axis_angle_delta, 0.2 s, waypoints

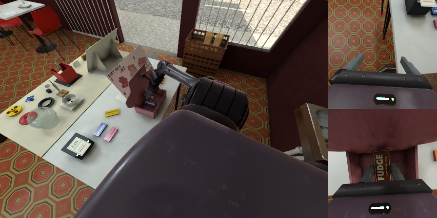R 472 -513 114, 34 4 -94, 12 -99 0, 49. L 316 196 110, 57 -3 -82, -1 -100 3, 110. Base. Head -60 56. Camera 89 -63 794, 28 -48 -83, -87 -50 0

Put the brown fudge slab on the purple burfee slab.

right position: 0.0 0.2 -3.1; rotation: -0.40 0.53 0.74 0.5; gripper: 4.0
left position: 0.0 0.0 0.0; rotation: -0.98 -0.21 0.02 0.1
